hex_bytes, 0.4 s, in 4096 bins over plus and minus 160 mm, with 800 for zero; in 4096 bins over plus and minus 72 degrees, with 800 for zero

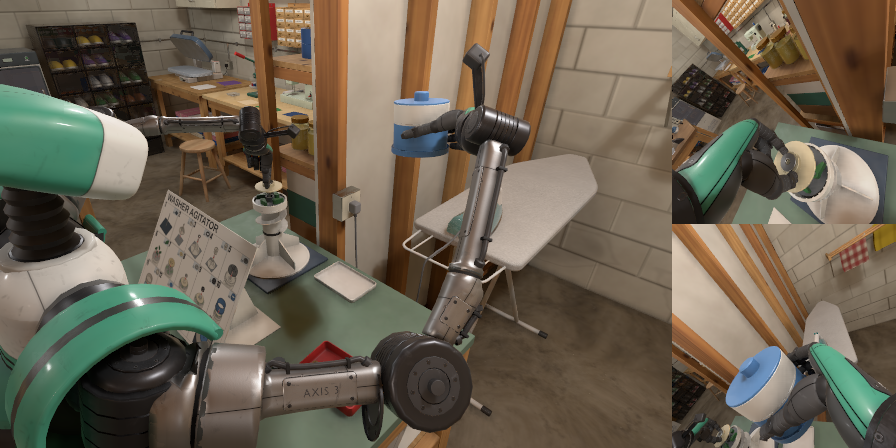R 172 215 726, -60 37 71, 76 1 64, 91, tips 15 -11 123, 20 95 126, 3 95 126, -13 93 122, -28 94 107. L -195 458 1038, 0 100 1, 7 1 -100, 16, tips 16 -25 124, 16 -67 126, 6 -45 63, -10 -43 56, -22 -41 51. Base. Camera 738, 0 50 87, 100 0 0

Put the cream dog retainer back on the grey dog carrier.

80080080080080080034C8008008008008008008008008008008008008008008007FE7F7840800800800FDC800800800800800800800800800800800800800800800800800800
